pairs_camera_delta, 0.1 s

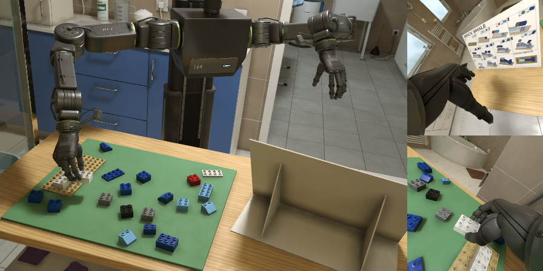R -346 105 1145, 16 88 46, -9 47 -88, 26, tips 12 20 104, 20 58 105, 5 58 105, -8 34 48, -18 34 43. L 369 -141 1267, -9 88 47, -35 -47 81, 81, tips 13 10 103, 18 -89 104, 3 -90 105, -11 -90 102, -24 -88 86. Base. Camera 742, 9 -88 -47

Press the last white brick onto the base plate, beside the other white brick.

R: position x=-12 y=-21 z=+25 rotation rx=+1.7 ry=-18.7 rz=-10.5 grip=-14 thumb thumb_x=+3 thumb_y=+30 thumb_z=-12 index index_x=-2 index_y=-18 index_z=-6 middle middle_x=+0 middle_y=-14 middle_z=-6 ring ring_x=+0 ring_y=+1 ring_z=-1 little little_x=+0 little_y=+0 little_z=+0 | L: position x=+0 y=+0 z=+0 rotation rx=+0.0 ry=+0.0 rz=+0.1
